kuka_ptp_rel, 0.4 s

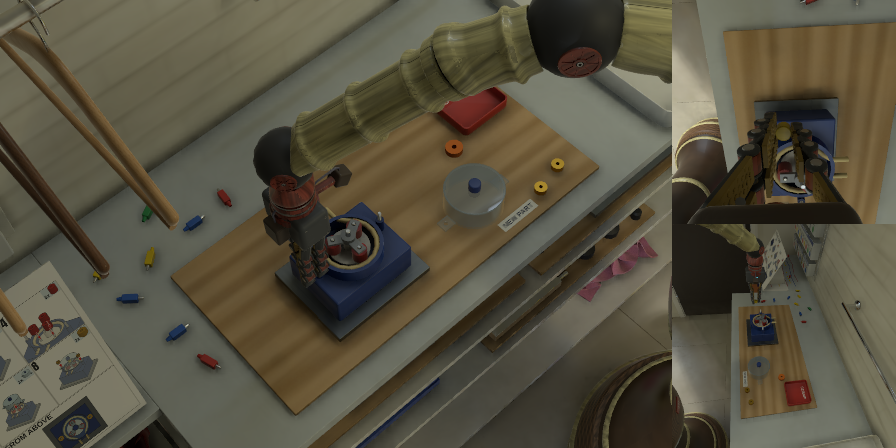R joints -39 48 19 62 0 51 -41, 607 460 178, -1 -2 -100, 99 -17 -1, 16. Torso joints 327. Camera -20 999 1563, 39 -38 -84, -76 -64 -7

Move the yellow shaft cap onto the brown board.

PTP_REL {A1 -2.89, A2 10.95, A3 -1.73, A4 -8.82, A5 0.06, A6 -0.44, A7 2.85}
GRIP(8.7)
